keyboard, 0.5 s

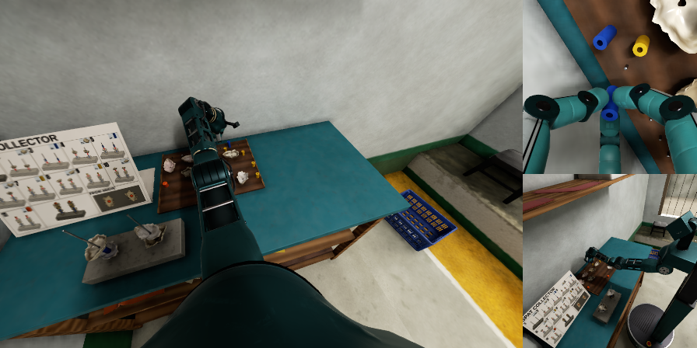R -201 503 647, -10 94 33, -65 19 -74, 7, tips 0 -10 151, 10 6 151, -12 7 152. Base. Camera 587, 0 77 64, 100 0 0

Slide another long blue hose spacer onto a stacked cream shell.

> r10 x7 thumb 0 -1 1
